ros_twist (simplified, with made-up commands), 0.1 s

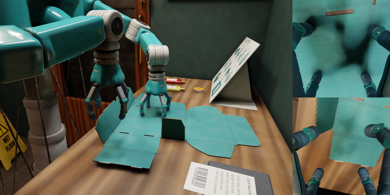R 367 -185 115, 0 0 -100, 86 -51 0, 82, tips 0 -47 123, 50 0 123, 0 48 123, -50 0 123. L 456 53 15, 0 0 -100, 77 64 0, 96, tips 0 54 123, 57 0 123, 0 -55 123, -56 0 123. Base. Camera 563 -654 340, -19 92 -35, 98 20 1

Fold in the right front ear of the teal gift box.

right_twist: {linear: {x: -0.028, y: 0.011, z: -0.005}, angular: {x: 0.00, y: -0.01, z: -0.16}}
right_gripper: {position: 0.073}
right_thumb: {thumb_x: 0.000, thumb_y: 0.030, thumb_z: 0.000}
right_index: {index_x: 0.000, index_y: 0.000, index_z: 0.000}
right_middle: {middle_x: 0.000, middle_y: -0.014, middle_z: 0.000}
right_ring: {ring_x: 0.013, ring_y: 0.000, ring_z: 0.000}
left_twist: {linear: {x: 0.000, y: 0.000, z: 0.000}, angular: {x: 0.00, y: 0.00, z: 0.00}}
left_gripper: {position: 0.097}
left_thumb: {thumb_x: 0.000, thumb_y: 0.000, thumb_z: 0.000}
left_index: {index_x: 0.000, index_y: 0.000, index_z: 0.000}
left_middle: {middle_x: 0.000, middle_y: 0.000, middle_z: 0.000}
left_ring: {ring_x: 0.000, ring_y: 0.000, ring_z: 0.000}
cmd_vel: {linear: {x: 0.000, y: 0.000}, angular: {z: 0.00}}
